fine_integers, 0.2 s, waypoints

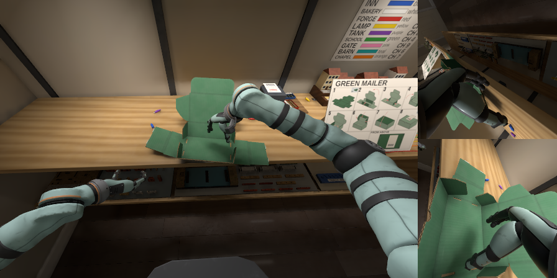R 545 -63 962, -3 -6 -100, 72 69 -6, 77, tips 12 -5 104, 18 84 106, 3 84 105. L 433 258 892, 88 16 -44, -1 94 34, 65, tips 13 -1 105, 17 -78 105, 4 -78 105. Base. Head -3 39. Camera 147 -3 1363, 69 -4 -73, -5 -100 1
54514,-6308,96206,-12294,-28882,1045,7694,1235,-538,10419,1775,8433,10566,338,8397,10510,43318,25799,89158,2049,20343,3564,6463,1264,-51,10485,1749,-7772,10538,376,-7776,10511,0,0,0,-517,6794

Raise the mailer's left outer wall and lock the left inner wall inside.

56027,-6200,95938,-9489,-30388,703,7737,1229,-535,10420,1771,8428,10567,335,8380,10510,43307,25868,89047,2024,20385,3571,6482,1264,-48,10488,1746,-7786,10536,378,-7711,10514,11,3,1,-510,6794
